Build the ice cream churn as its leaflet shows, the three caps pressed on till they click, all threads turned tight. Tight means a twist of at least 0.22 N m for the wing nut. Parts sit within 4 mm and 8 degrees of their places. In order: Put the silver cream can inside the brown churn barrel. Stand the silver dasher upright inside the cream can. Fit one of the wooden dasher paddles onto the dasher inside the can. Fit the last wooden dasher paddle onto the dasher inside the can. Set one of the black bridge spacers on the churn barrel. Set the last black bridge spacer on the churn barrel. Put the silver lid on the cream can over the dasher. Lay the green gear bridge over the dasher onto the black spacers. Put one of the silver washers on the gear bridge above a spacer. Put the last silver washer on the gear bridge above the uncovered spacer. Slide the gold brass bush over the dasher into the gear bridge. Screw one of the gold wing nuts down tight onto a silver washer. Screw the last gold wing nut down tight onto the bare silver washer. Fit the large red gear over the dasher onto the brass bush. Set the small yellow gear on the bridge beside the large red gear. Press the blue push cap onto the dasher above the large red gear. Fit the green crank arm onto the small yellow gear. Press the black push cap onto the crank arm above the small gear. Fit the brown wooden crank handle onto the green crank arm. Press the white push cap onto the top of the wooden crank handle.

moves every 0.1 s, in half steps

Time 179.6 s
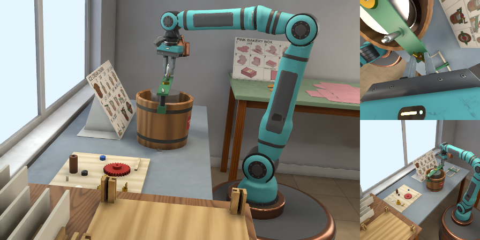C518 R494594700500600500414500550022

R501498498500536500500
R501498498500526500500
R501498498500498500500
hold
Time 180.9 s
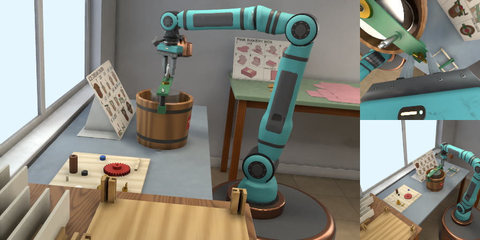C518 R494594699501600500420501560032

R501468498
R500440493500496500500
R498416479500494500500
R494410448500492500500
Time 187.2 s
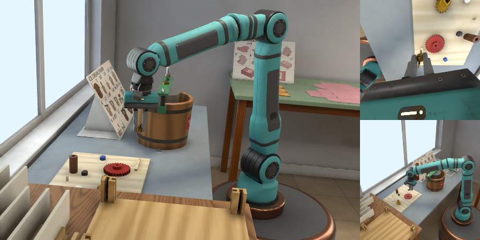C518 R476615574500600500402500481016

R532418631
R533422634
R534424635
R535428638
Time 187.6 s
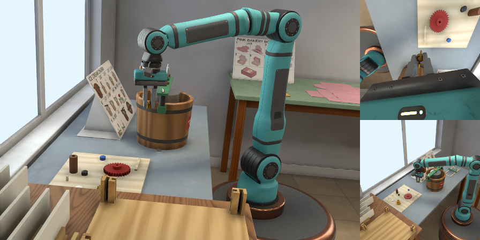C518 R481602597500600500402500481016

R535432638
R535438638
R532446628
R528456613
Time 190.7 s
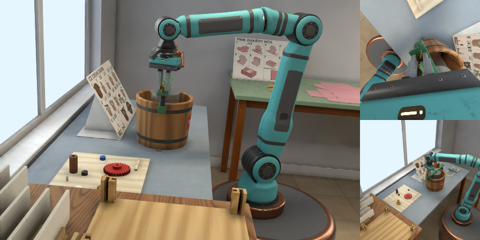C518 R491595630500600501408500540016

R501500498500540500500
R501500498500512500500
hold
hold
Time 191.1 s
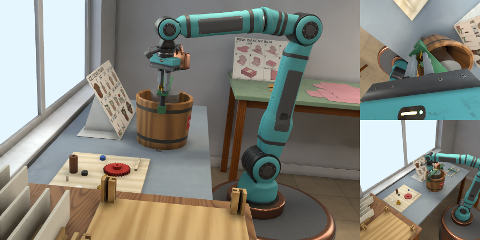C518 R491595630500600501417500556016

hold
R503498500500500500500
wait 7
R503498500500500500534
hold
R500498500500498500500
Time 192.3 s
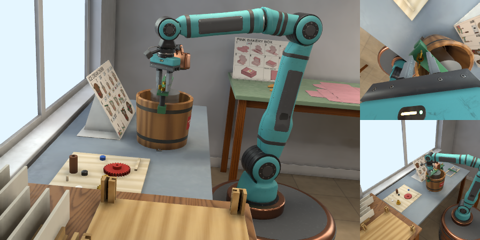C518 R491595630500600501417500556043

R500498500
R494498498500496500500
R470492487500488500500
R443486483500480500500
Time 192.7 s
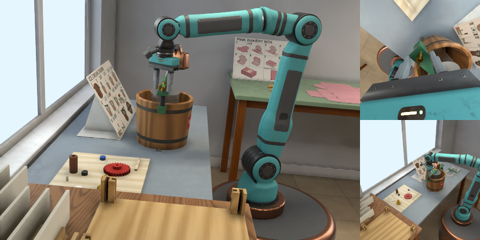C518 R490595629500600501416500554050

R435486494500472500500
R448488514500470500500
R474490538499470502500
R498494550499470502500
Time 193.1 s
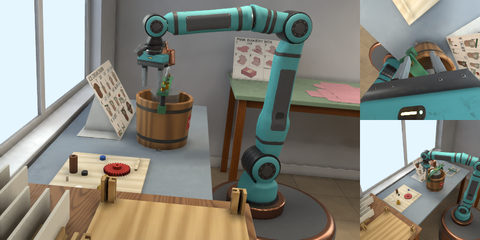C518 R480593630501600500407501538050

R523496549499470502500
R539498534502470501500
R546498504502470501500
R545498473502470501500
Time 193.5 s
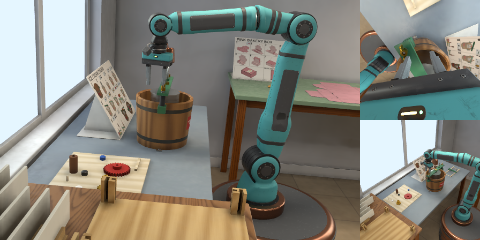C518 R484593636500600500402500520049

R529498447500468500500
R510498430500468500500
R484500434500470497500
R465500449498470499500
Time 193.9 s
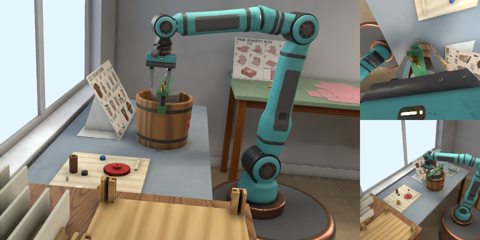C518 R487593626500600501400500500050

R455500484498470499500
R458498513499470502500
R473498540499470502500
R494498552499470502500
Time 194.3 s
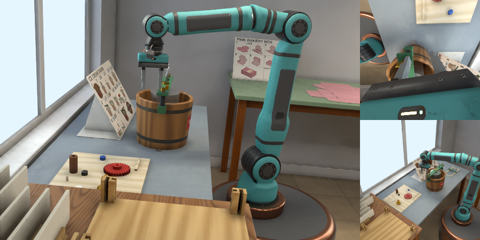C518 R480593626500600500402500481050

R520498547500470500500
R540498530502470501500
R552498496502470501500
R553498469502470501500
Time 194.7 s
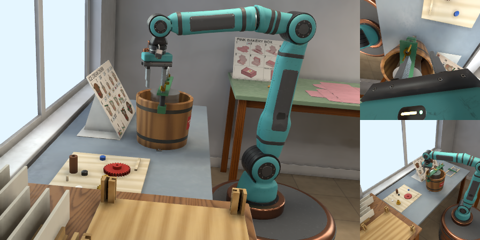C518 R484593632500600500407500464049

R542498444500470500500
R521498431498470499500
R494498441500470497500
R470500460498470499500
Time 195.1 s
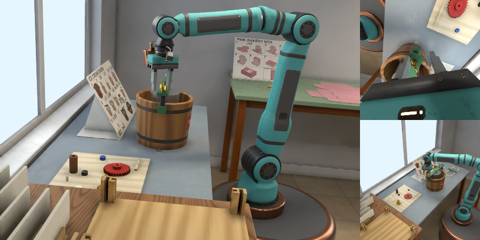C518 R489593622500600501416500446050

R454500491500470500500
R454500518500470500500
R469498542500470500500
R492498551499470502500
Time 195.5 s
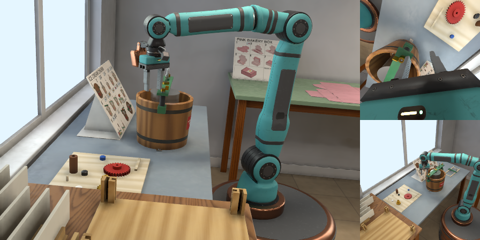C518 R481594623501600501427501431050

R522496544499470502500
R548496526499470502500
R562496496500470500500
R565498473500470500500
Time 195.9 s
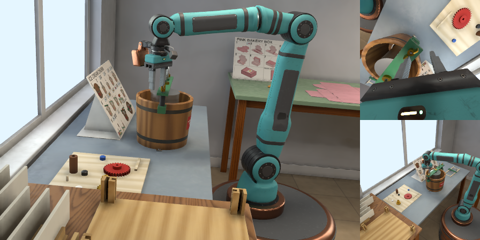C518 R487594628500600500441500419049

R550498452500470500500
R526500445500470500500
R493500452501470498500
R465500467501470498500
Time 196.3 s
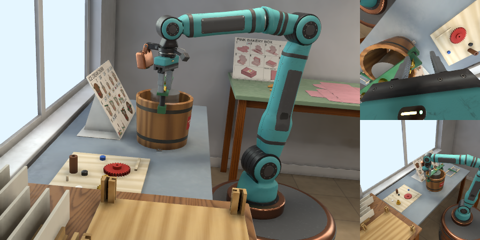C518 R492594620500600501458501409050

R452500492498470499500
R451502516497470500500
R470500537499470502500
R497498548499470502500
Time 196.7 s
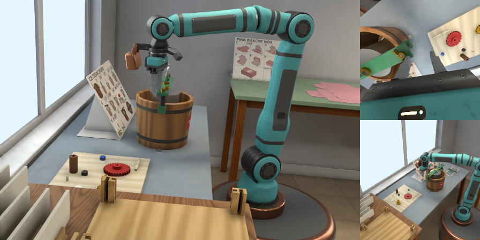C518 R484594621500600500475500403049

R531496538500470500500
R550496530500472500500
R544496528502480501500
R531496528
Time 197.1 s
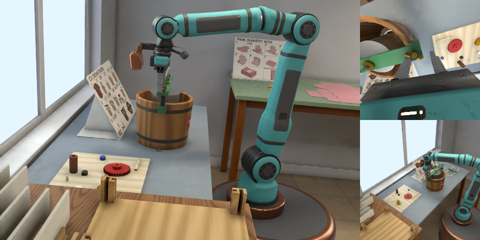C518 R490594627499600500492500400050

hold
hold
hold
R502498501
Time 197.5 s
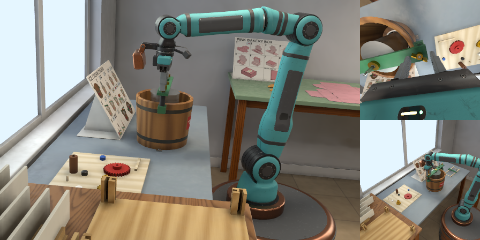C518 R491594629500600501493501400050

hold
hold
R503498500500506500471
R503498500500540500500
R503498500500576500500
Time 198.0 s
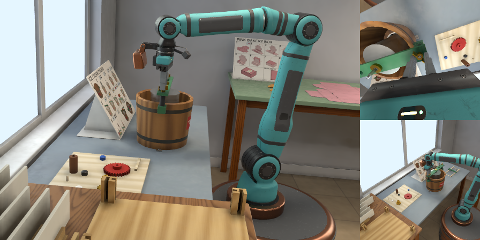C518 R491594629500600501486501401021

R503498500500602500500
R503498500500610500500
R503498500500612500500
R503498500500612500500
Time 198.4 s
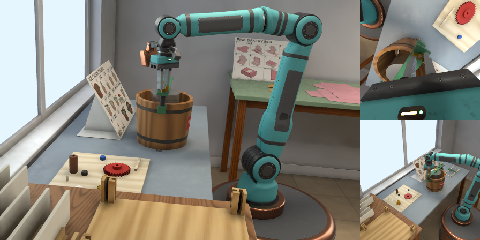C518 R491594630500600501423500436021

R501498498500612500500
R501498498500612500500
R501498498500612500500
R501498498500608500500
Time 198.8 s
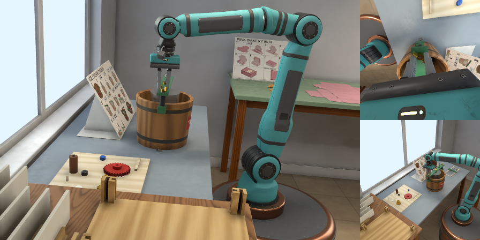C518 R491594629500600500400500500021

R501498498500588500500
R501498498500566500500
R501498498500550500500
R500498500499544502500
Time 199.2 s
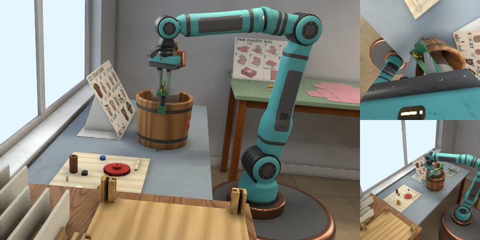C518 R491594629501600500409500541021

R500498500499544502500
R500498500500544500500
R500498500500544500500
R501498498500544500500
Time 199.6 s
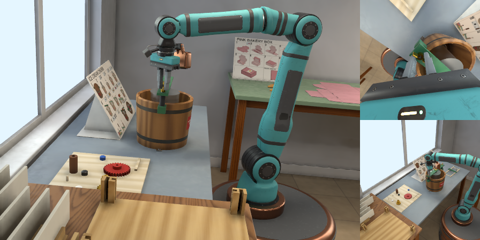C518 R491594629501600500423500564022

R501498498499536502500
R501498498500526500500
R503498500500498500500
hold
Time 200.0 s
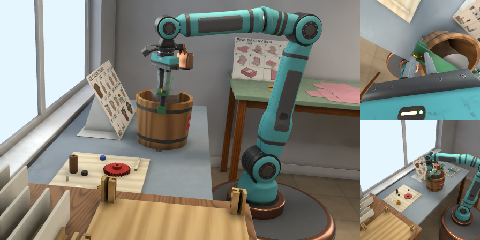C518 R491594629501600500431500572022

hold
hold
hold
R502498501500500500525
hold
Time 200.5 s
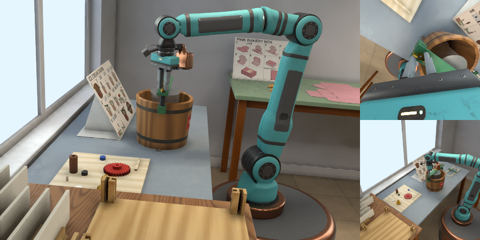C518 R491594629501600500428500570032

hold
hold
R503496500
R503484500
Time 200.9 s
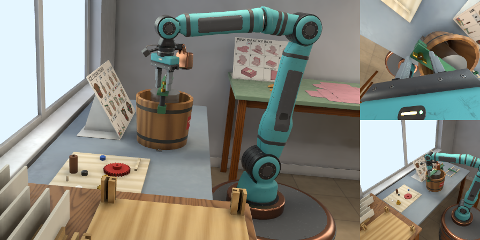C518 R491594629501600500428500570046

R501468498
R494454488
R485448474500498500500
R463460445500494500500
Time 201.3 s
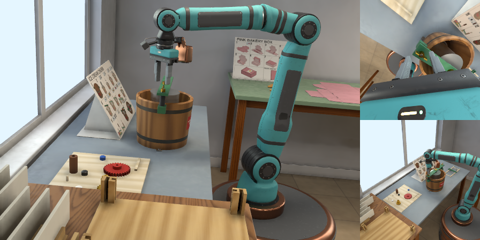C518 R489586626501600500428500569046

R445480417500492500500
R430510396500488500500
R426534388500486500500
R428554389499484502500
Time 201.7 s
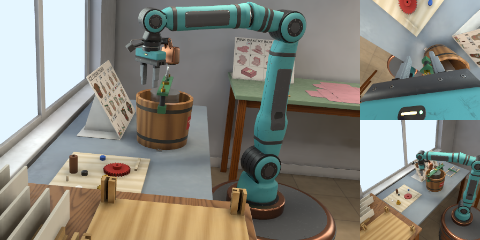C518 R477589608501600501423500564046

R432570393499484502500
R437586401497482500500
R441598409497482500500
R447610421499482502500
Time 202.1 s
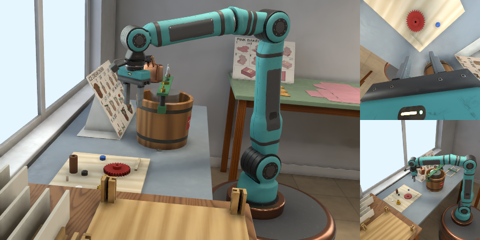C518 R465605590501600501416500555046

R454618431499482502500
R461626441499482502500
R468634452499484502500
R477636463499486502500
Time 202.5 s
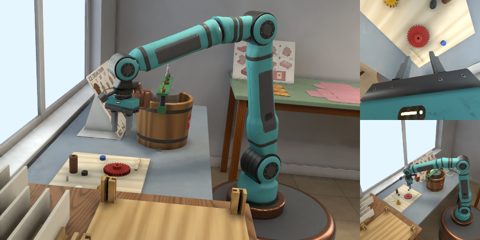C518 R458628580500600501411500546046

R485636474499486502500
R491622486
R496606492500492500500
R500580497
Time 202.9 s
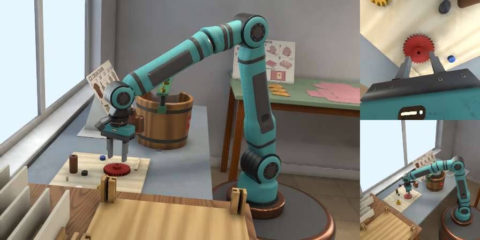C518 R456650577500600501408500540046

R502554501
R503530502
hold
R502500501
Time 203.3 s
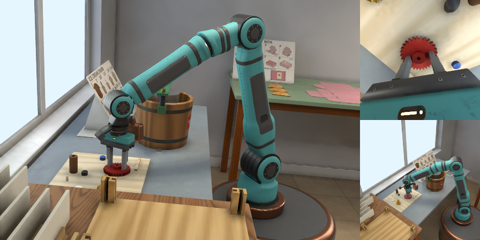C518 R456656577500600501408500540046

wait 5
R500496503
hold
hold
hold
R502496501499500502460
R502496501499500502460
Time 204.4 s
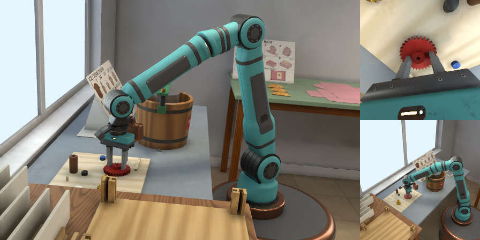C518 R456656577500600501408500540040

R502496501500500500460
hold
R502490501
R502476501
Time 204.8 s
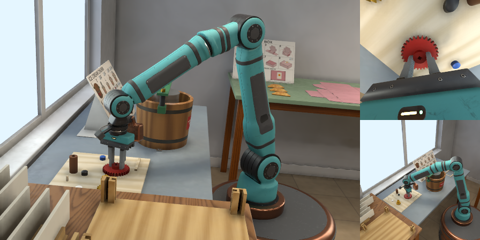C518 R456655577500600501408500540031

R503452502499496502500
R506422509499490502500
R507396520500482500500
R511376538500476500500
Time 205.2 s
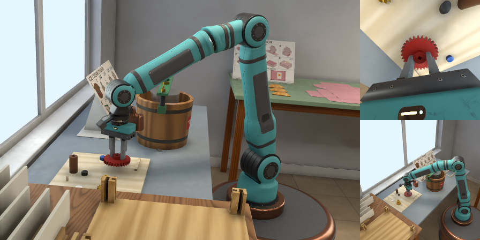C518 R457644578500600500406500535031

R516370556500470500500
R521372573500464500500
R524380585500460500500
R526390596500458500500
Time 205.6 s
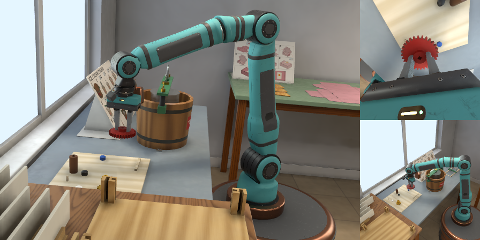C518 R459622590500600500401500514031

R529398606500456500500
R530404611500454500500
R532410615500454500500
R534416619502454501500
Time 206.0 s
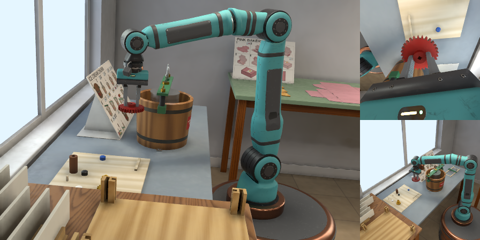C518 R464605609500600500401500486031

R534422622502454501500
R534426625502454501500
R535432628500454500500
R535436631500458500500
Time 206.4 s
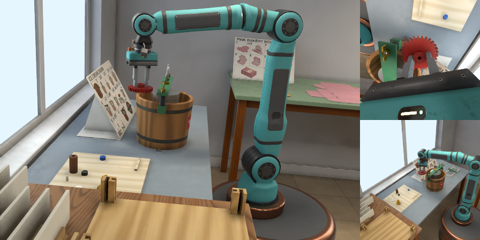C518 R470592631500600500409500459031

R537440632502460501500
R534446629502466501500
R532452621503470500500
R527464605503478500500
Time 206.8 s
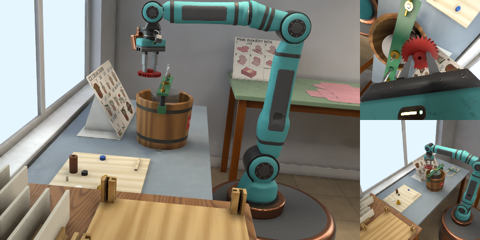C518 R476582654499600499421499439031

R522476581503484500500
R515492554
R510502530500496500500
hold
